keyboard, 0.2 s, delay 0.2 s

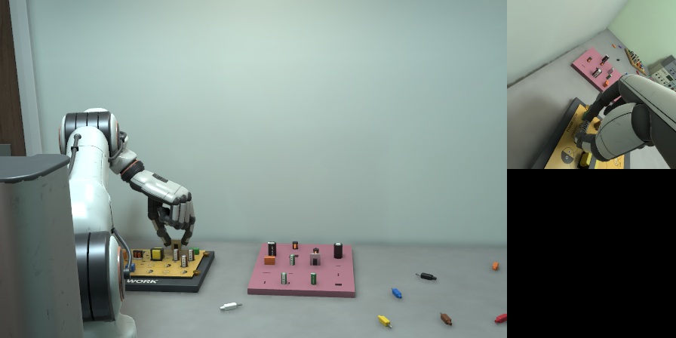R -216 524 1480, 7 100 -7, 100 -7 -5, 6, tips 32 47 177, 30 91 179, 8 57 91, -14 53 83, -30 54 77. Base. Camera 593, -1 23 97, 100 3 0

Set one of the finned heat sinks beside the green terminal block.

> d1 f1 s1 x6
